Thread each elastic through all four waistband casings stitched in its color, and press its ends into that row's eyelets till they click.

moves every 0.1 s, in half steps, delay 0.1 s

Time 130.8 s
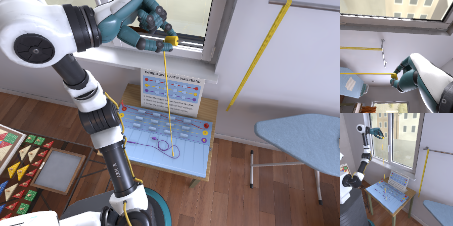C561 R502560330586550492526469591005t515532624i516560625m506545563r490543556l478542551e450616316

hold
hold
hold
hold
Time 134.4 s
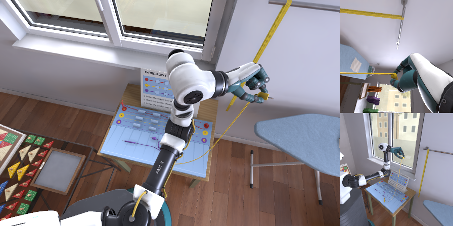C561 R563599323581549468548474584005t515533624i516560625m506545563r490543556l478542551e510655323

hold
hold
hold
hold
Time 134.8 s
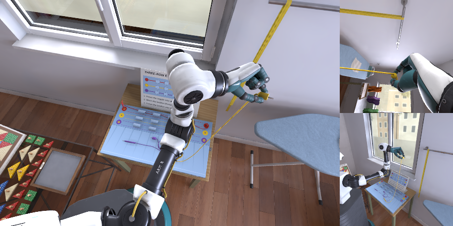C561 R563599323581549468548474584005t515533624i516560626m506545563r490543556l478542551e510655323

hold
hold
hold
hold
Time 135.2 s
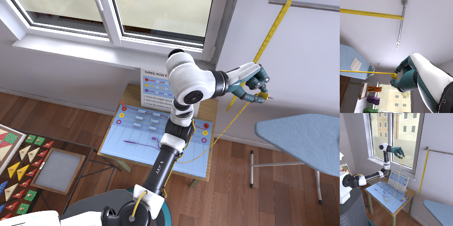C561 R563599323581549468548474584005t515533624i516560626m506545563r490543556l478542551e510655323

hold
hold
hold
hold
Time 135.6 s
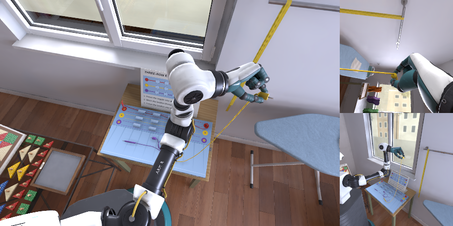C561 R563599323581549468548474584005t515533624i516560626m506545563r490543556l478542551e510655323

hold
hold
hold
hold
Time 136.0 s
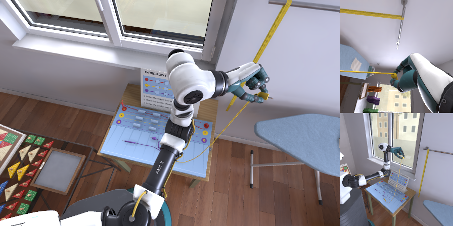C561 R563599323581549468548474584005t515533624i516560626m506545563r490543556l478542551e510655323

hold
hold
hold
hold
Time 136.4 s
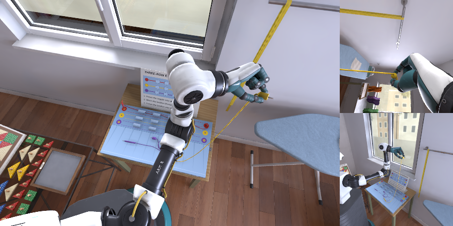C561 R563599323581549468548474584005t515533624i516560626m506545563r490543556l478542551e510655323

hold
hold
hold
hold
